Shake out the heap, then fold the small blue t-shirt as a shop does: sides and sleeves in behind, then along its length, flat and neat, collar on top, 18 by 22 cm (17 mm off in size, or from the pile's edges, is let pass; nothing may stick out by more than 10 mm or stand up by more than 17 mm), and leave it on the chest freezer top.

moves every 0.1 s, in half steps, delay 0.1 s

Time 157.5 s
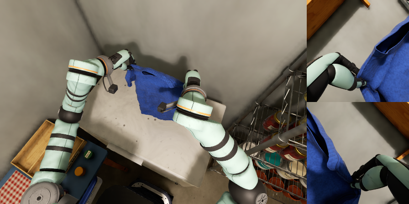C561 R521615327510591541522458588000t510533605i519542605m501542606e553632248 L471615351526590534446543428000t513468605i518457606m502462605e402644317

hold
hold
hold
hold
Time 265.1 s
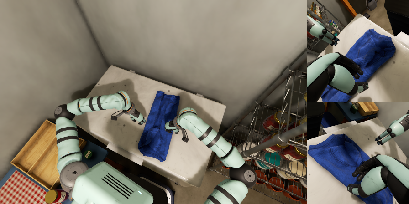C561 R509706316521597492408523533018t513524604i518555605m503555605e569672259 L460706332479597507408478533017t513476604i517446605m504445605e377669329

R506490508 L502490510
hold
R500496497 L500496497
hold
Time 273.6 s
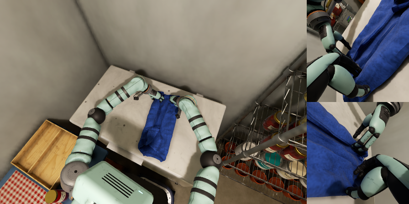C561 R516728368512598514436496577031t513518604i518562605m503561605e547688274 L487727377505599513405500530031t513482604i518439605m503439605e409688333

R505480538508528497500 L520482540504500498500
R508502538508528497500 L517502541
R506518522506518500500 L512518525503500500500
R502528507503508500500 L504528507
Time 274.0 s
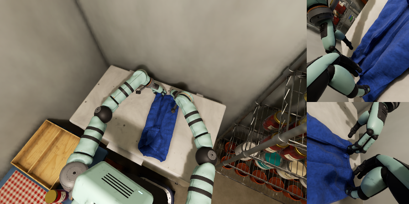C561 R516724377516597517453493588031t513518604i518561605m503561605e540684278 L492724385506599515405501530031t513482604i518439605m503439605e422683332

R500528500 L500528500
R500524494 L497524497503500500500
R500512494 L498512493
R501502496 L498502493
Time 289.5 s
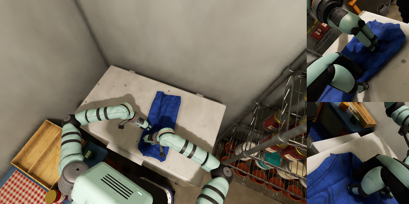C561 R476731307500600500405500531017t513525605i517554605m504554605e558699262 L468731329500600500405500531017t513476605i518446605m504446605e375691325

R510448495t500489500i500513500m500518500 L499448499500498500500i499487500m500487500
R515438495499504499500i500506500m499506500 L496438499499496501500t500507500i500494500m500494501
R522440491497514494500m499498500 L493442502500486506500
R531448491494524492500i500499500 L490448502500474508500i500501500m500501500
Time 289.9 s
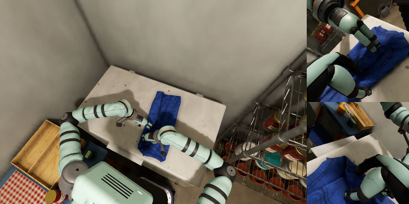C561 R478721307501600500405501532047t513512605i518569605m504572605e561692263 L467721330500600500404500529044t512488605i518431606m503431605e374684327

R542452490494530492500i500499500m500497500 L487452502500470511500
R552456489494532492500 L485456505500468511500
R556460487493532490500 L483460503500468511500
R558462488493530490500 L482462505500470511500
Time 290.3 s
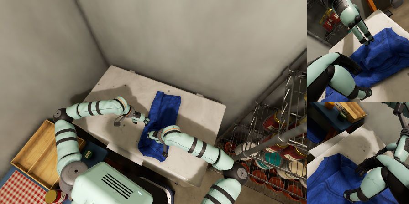C561 R487711305506600495414508551045t513511605i518568605m503568605e567679260 L464711331492600499401492508044t513488605i518432606m503432605e373674327

R556464490493530490500 L482464505500470511500
R551466493493532490500 L486466503500468511500
R541468497494532492500 L490468502500468511500
R533470500494530492500 L494470500500470511500
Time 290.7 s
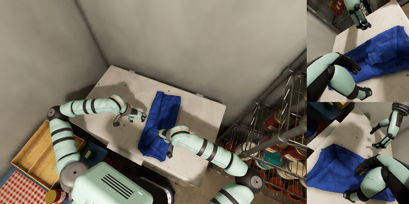C561 R500704304511599487430517569045t513511605i518568605m503568605e573668254 L460703332484599496403484484044t513488605i518432606m503432605e372665326

R524472504493530493500e499468499 L497472500497470509500
R519472507493532496500e496472502 L500472500496468507500
R517472508491532497500 L501472499496468507500
R516472507491532497500 L503474497496468507500
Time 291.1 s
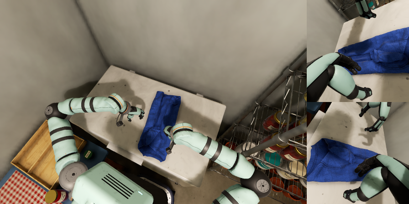C561 R506698305512597479450524583045t513511605i518568605m503568605e573659253 L459698332479597490411477462044t513488605i518432606m503432605e374659327

R516476507494532497500 L503476497495468506500
R516478507494532497500 L504476498495468506500
R514478508493532496500 L506476497496468507500
R512478508491532497500 L507478496496470507500
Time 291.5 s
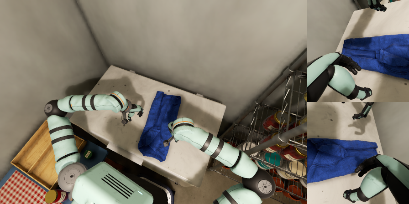C561 R509693306508596471472530591045t513511605i518568605m503568605e572652253 L460692332478596481424471442044t513488605i518432606m503432605e378653327

R512480508493530499500 L508480494496470507500
R510482510494530497500 L508484494496470507500
R507486507494526497500 L508486494496474504500
R503490503496518499500 L508490494497482503500
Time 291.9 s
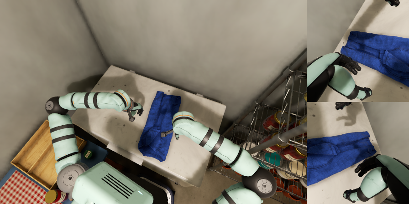C561 R512689309501593465495535593045t513511605i518568605m503568605e569645253 L462689331478593472441464427044t513488605i518432606m503432605e383647327

R501494501499508499500 L504494496500490503500
hold
hold
hold
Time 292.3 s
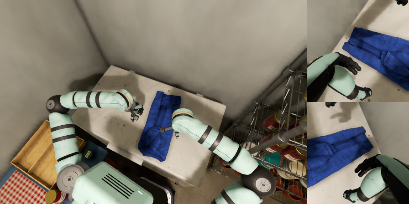C561 R512688310499593463503537593045t513511605i518568605m503568605e567643254 L463688331479593469449463422044t513488605i518432606m503432605e385645327

hold
hold
R497498497
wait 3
B496500500
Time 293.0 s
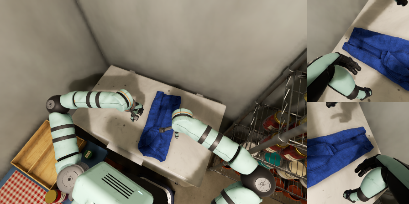C561 R512688310499593463503537593045t513511605i518568605m503568605e567643254 L463688331479593469449463423044t513488605i518432606m503432605e385645327

B483500500
B468500500
B459500500
B460500500
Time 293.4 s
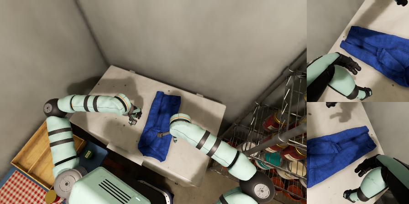C561 R508688302499593462503538593045t513511605i518568605m503568605e564643247 L459688323479593468449462423044t513488605i518432606m503432605e382645321

B469500500
B485500500
hold
hold
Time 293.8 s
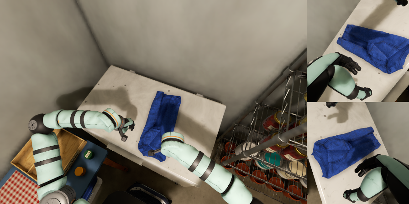C561 R502687289500593463503537593045t513511605i518568605m503568605e559643236 L453687310479593470449463422044t513488605i518432606m503432605e377645309

hold
hold
hold
hold
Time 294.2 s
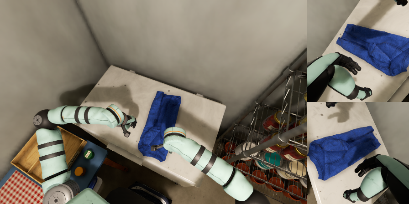C561 R504688292499593463503537593045t513511605i518568605m503568605e559643236 L454688313479593469449463423044t513488605i518432606m503432605e377645309

hold
hold
hold
R494508495504500498500 L501506490504500498500
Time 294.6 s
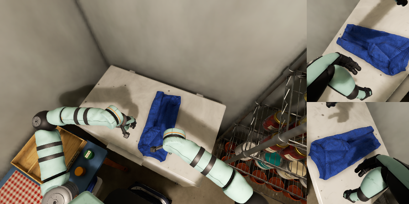C561 R504688292499593462503538593045t513511605i518568605m503568605e559643236 L454688313479593469449462423044t513488605i518432606m503432605e377645309

R488518489508502500500 L502518480507498496500
R484532485514502500500 L506532476511496491500
R481542485517502499500 L509544473514496491500
R481548488517502499500 L511550474515496490500
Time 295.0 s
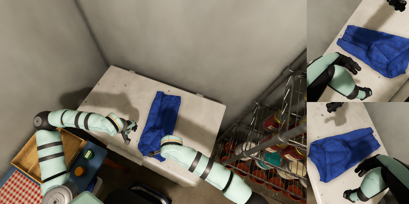C561 R501694290499595470504530595045t513511605i518568605m503568605e560645236 L456694309484595475449470419044t513488605i518432606m503432605e376647310

R484550488517502499500 L509548476515496490500
R484550488517502499500 L509550476515494490500
R483548486518502501500 L509550476515494490500
R484550488518502501500 L508550477514496491500
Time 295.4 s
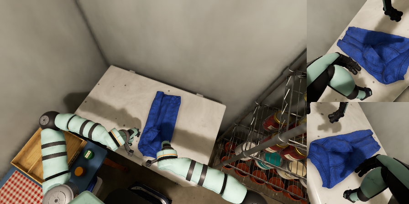C561 R497706288499598483506517598045t513511605i518568605m503568605e562651236 L458706305491599486451484415044t513488605i518432606m503432605e378652312

R486552489517502499500 L505550480514498491500
R487552490516502498500 L507552481514498491500
R488550492516502498500 L507552484514498491500
R490542493513502498500 L504542487511498494500
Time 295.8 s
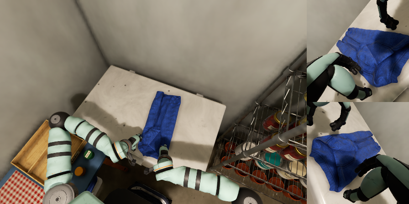C561 R494718287499600496507505600045t513511605i518568605m503568605e562660238 L460718301498600497452496412044t513488605i518432606m503432605e383659314

R491528495510502498500 L501528490507500496500
R497514494 L501512493506500497500
R500502497503500500500
L500498497500500500500
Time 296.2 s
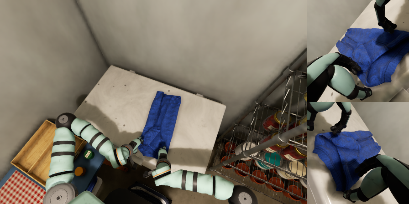C561 R493724286500600501508499600045t513511605i518568605m503568605e562666240 L461723300501600502452502412044t513488605i518432606m503432605e386665316

hold
R499498499
R499502499 L500502500
R499508499 L500508500
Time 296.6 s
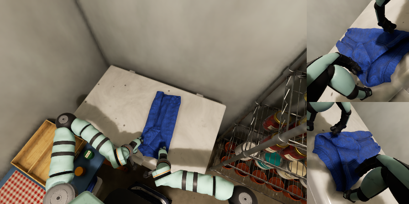C561 R493724286500600502508498600045t513511605i518568605m503568605e562667240 L461724300501600502452502412044t513488605i518432606m503432605e386665316

R500514497 L500514500
R500520497 L500520500
R500522497 L501522499
R499520499 L501520499
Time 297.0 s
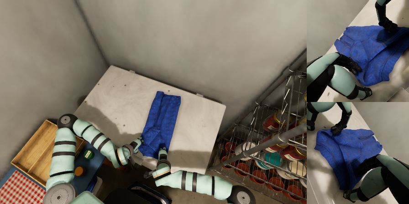C561 R493728286500600502508498600045t513511605i518568605m503568605e562670240 L461728301501600502452502412044t513488605i518432606m503432605e386668316

R499516499 L500516500
R500510497 L499510499
R500504497
L500500497
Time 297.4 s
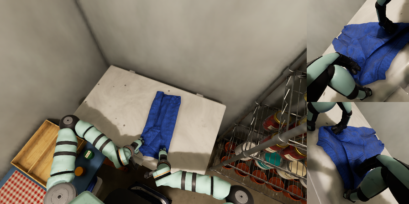C561 R493731286500600502508498600045t513511605i518568605m503567605e562673240 L461731301501600502452502412044t513488605i518432606m503432605e386672316

hold
Li500501500
Rt500502500i500497500m500497500 Lt500497500i500503500m500503500
Rt500505500i500495500m500495500 Lt500495500i500505500m500505500
Ri500495500m500495500 L499498499i500505500
Rt500505500i500495500m500495500 Lt500495500i500505500m500505500
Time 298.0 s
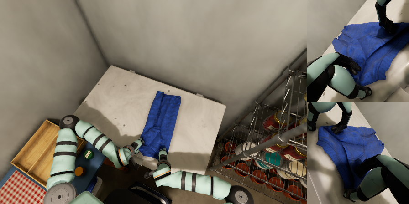C561 R493731286500600502508498600041t513512605i518566605m503565605e562673240 L461732301501600502452502412040t513486605i518434606m503434605e386672316

Rt500505500i500495500m500495500 Lt500496500i500505500m500505500
Ri500495500m500495500 Lt500496500i500506500m500505500
Rt500505500i500495500m500495500 Lt500495500i500506500m500505500
Rt500505500i500495500m500495500 Lt500495500i500506500m500505500
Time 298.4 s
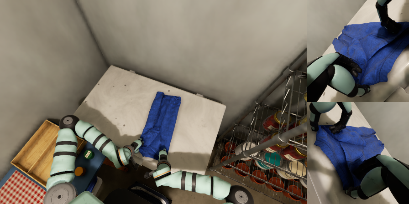C561 R493731286500600502508498600030t513518605i518560605m503560605e562673240 L461731301501600502452502412029t513481605i518440606m503440605e386672316

Rt500505500i500495500m500495500 L500500497t500495500i500506500m500505501
R499500499t500505500i500495500m500495500 Lt500495500i500506500m500505501
Rt500505500i500495500m500495500 Lt500495500i500507500m500505500
R500500497t499506500i500494500m500495500 Lt500495500i500507500m500506500
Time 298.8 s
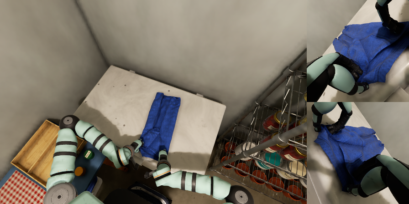C561 R493731286500600502508498600019t513523605i518555605m504554605e562673240 L461731301501600502452502412017t513476605i518446606m504446606e386672316

Rt499506500i500494500m500495500 Lt500494499i500508499m500506499
Rt500507500i500494500m500495500 Lt500494499i500508499m500506499
Rt500507499i500493499m500494499 Lt500494500i500508499m500506500
Rt500508499i500493499m500494499 Li500507499m500505500
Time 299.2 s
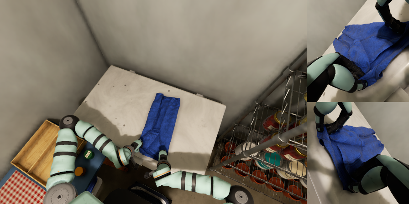C561 R493731286500600502508498600009t513528605i518549606m504550606e562673240 L461731301501600502452502412006t513471605i518453606m504452605e386672316

Rt500508499i500493499m500495500 Lt499494500i499502499m500505500
Rt499508499i500494499m500495500 Lt500497499m500506500
Rt499503499i499493499m500494500 Lm500506499
R500500497t500506498i499497499m500498499 Lt500486496i500509497m500503498
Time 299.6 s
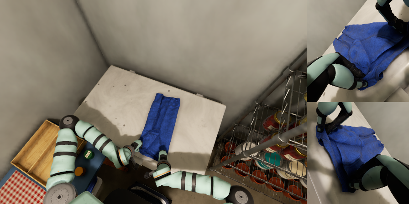C561 R493731286500600502508498600001t513531606i519545606m503545606e562673240 L461731301501600502452502412003t513471606i518456606m503456606e386672316

Rt500515496i499492497m500496498 Lt501478493i499513495m501504497
Rt501523493i498489496m500495497 Lt502472490i498516493m501506496
Rt502528490i498486494m501493496
R500500500m501492496
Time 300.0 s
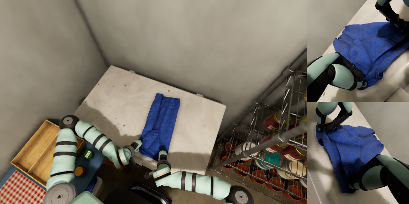C561 R493731286500600502508498600000t513531606i518543606m503544606e562673240 L461731301501600502452502412001t513470606i518458606m504457606e386672316

Ri499484493 L500500500
hold
R500500500 L500500500
R499500501 L500500500
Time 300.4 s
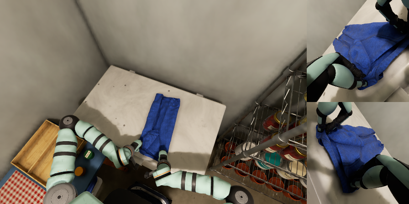C561 R493731286500600502508498600000t512533606i519543606m503544606e562673240 L461731301501600502452502412000t513470606i518458606m504456606e386672316

L501500501
R500500500
R501500501 L500500500
R500500503 L500500500
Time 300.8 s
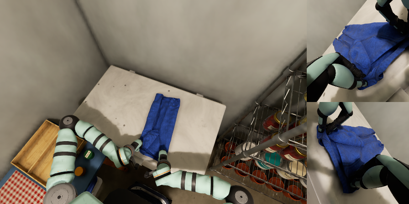C561 R493731287500600502508498600000t512534606i519543606m503544606e561673240 L462731301501600502452502412000t513470606i518458606m504456606e386672316

hold
L501500501
R500500500
R500502503 L500500500
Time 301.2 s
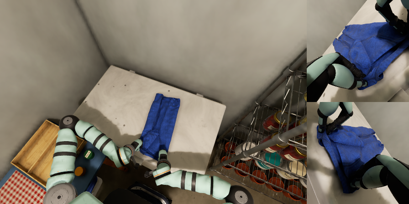C561 R493731287500600502508498600000t512534606i519543606m503544606e561673240 L462731302501600502452502412000t513470606i518458606m504456606e386672316

L500500500
R500500500
R500500500 L501500501
hold
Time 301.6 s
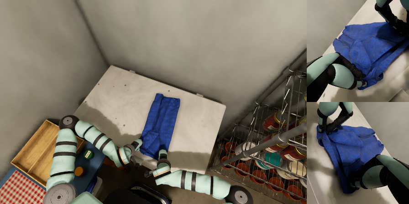C561 R493731287500600502508498600000t512534606i519543606m503543606e561673240 L462731302501600502452502412000t513470606i518458606m504456606e386672316

hold
L499500499
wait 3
R500494500497500500500 L500496500499500501500
R499488501 L500490500
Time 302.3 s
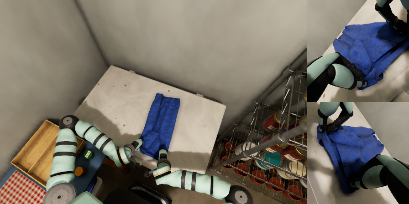C561 R493731288500600502508498600000t512534606i519543606m503544606e561673240 L462731302501600502452502412000t513470606i518458606m504456606e386672316

R499480501497500500500 L500482503496500502500
R500472500496500502500 L500474503494500503500
R500468500494500500500 L500470500496500504500
R500468500494500500500 L501472499497500503500
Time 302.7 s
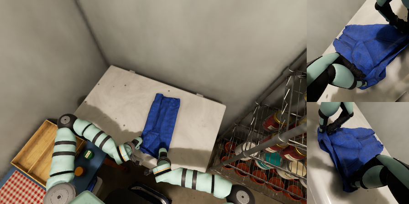C561 R493727288500600498508502600000t512534606i519543606m503544606e561670240 L462727303499600498452498412000t513470606i518458606m504456606e386668316

R500468500494500500500 L501472501496500502500
R500470500494500500500 L501472501494500503500
R500476500496500502500 L501478501494500503500
R500482500496500502500 L500484500
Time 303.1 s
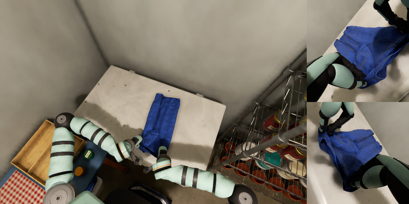C561 R493721288499600494508506600000t512534606i519543606m503544606e561664241 L462722303497600495452494412000t513470606i518458606m504456606e385664315

R500490497
R500494497 L500494497
hold
hold
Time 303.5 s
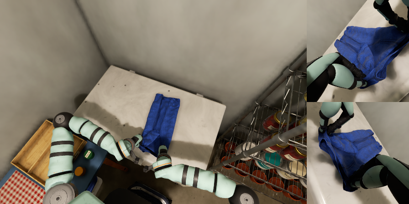C561 R494719288499600493508508599000t512534606i519543606m503544606e561662240 L462721304497600494452493412000t513470606i518458606m504456606e385662315

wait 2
R500490500 L499490499499500501500
R499480501497500500500 L499482499
R500468503494500500500 L501472499496500502500
R502460504494500500500 L501466499494500503500
